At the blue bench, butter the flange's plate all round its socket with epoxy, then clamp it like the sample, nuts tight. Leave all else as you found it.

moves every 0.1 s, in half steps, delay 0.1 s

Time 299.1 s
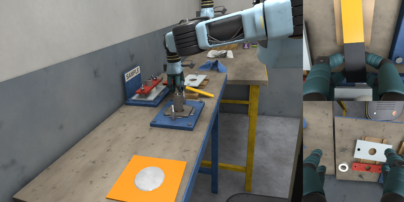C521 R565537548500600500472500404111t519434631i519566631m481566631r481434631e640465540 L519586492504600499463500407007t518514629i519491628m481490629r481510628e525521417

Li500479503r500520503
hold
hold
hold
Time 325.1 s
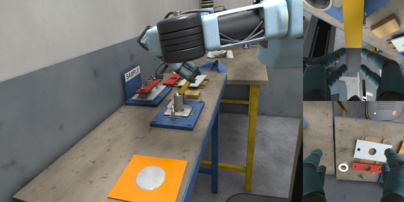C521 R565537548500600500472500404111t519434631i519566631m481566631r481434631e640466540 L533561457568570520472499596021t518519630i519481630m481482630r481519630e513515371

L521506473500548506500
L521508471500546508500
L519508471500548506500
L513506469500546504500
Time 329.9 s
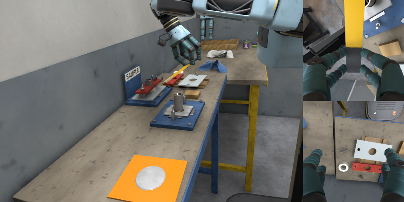C521 R565537548500600500472500404111t519434631i519566631m481566631r481434631e640466540 L531547460541590483441540570022t518519630i519481630m481481630r481519630e516491393

L486498541477430527500e520466537
L488500539479428527500
L488498539479428527500
L486498539481426525500
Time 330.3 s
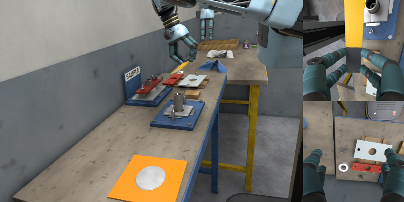C521 R565537548500600500472500404111t519434631i519566631m481566631r481434631e640466540 L528547468533594487412535532022t518519630i519481630m481481630r481519630e519485399

L486498539483426525500
L486500539485426525500
L486498539487426525500
L486498539489424523500
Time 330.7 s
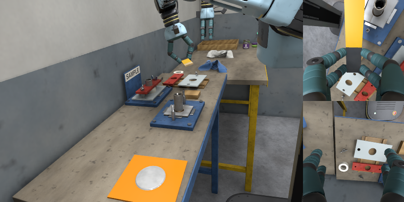C521 R565537548500600500472500404111t519434631i519566631m481566631r481434631e640466540 L525547475524596490403523488022t518519630i519481630m481481630r481519630e523482406

L488498541491424522500
L488498539491424520500
L486498539493424520500
L486498539495424520500
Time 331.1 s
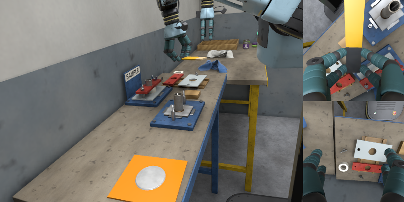C521 R565537548500600500472500404111t519434631i519566631m481566631r481434631e640466540 L522547483516599493417509445022t518519630i519481630m481481630r481519630e528479412

L486502539497424520500
L488520537499428518500
L490548533501434516500
L493584522501450512500e501540530
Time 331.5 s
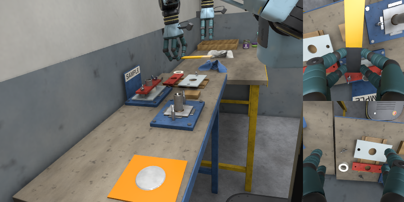C521 R566537548500600500472500404111t519434631i519566631m481566631r481434631e640466540 L520550490507600496448500414022t518519630i519481630m481481630r481519630e532480418

L495614514502468508500e489560525
L498628504502484504500e479576517
L500628500502492502500e479584513
L502606498e482578511
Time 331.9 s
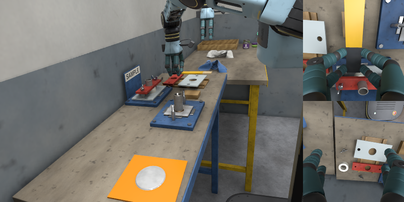C521 R565537548500600500472500404111t519434631i519566631m481566631r481434631e640466540 L519570492504600497462499407022t518519630i519481630m481481630r481519630e529491421

L504580498e488564507
L504546498e494538502
Le498518502
hold
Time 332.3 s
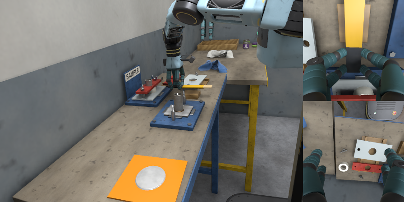C521 R565537548500600500472500404111t519434631i519566631m481566631r481434631e640466540 L519581492504600498463499407022t518519630i519481630m481481630r481519630e528499422

hold
Lt501481493i499529487m499533481r499467481
L502500496
L502512496
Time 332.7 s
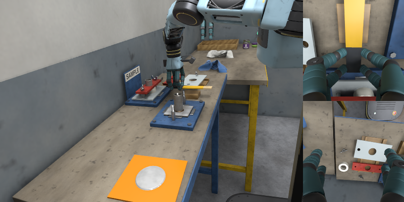C521 R565537548500600500472500404111t519434631i519566631m481566631r481434631e640466540 L519581492504600498462500407022t519519630i519481631m481481630r481519630e528499422

L502522496502498500500e494524496
L502528498e494532498
L502526498
L502518498i499530486m499533481r499467481
